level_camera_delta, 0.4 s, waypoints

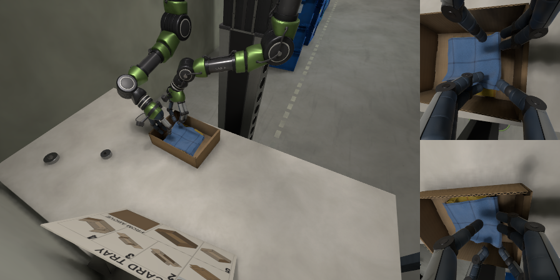R -208 617 593, 26 97 0, -81 22 54, 22, tips 0 -20 145, 12 19 146, -12 19 146. L -162 617 663, -3 91 -41, -81 22 54, 22, tips 0 20 145, 12 -19 147, -12 -19 147. Base. Camera 693, -1 76 66, 100 2 0

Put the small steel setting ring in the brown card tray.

R483456509504500509501t500499500i500501500m500502500 L499456504507500507502t500502500i500499500m500499500 B500500500
